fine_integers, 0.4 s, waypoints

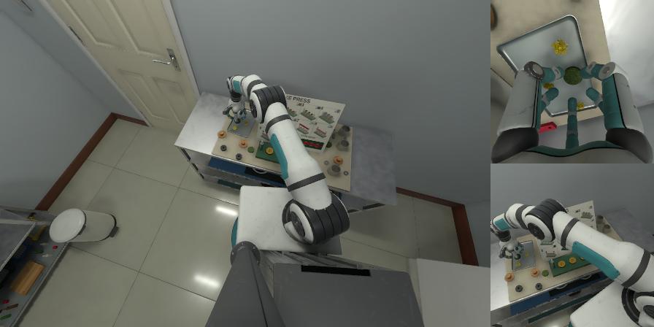R 706 285 71, 0 0 -100, 100 -2 0, 51, tips 0 -34 147, 32 -10 146, 20 27 146, -19 27 146, -32 -10 146. Base. Camera 3 192 919, 40 2 -92, 6 -100 0
70575,28525,7112,-22412,-21999,20,5127,0,-3378,14687,3199,-1045,14600,1983,2743,14634,-1938,2704,14627,-3175,-1033,14635,0,0,0

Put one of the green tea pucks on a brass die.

70597,28349,5332,-22415,-21997,20,5129,0,-3278,14640,3229,-1065,14611,1951,2681,14639,-1951,2737,14638,-3209,-1054,14635,-8,-8,0
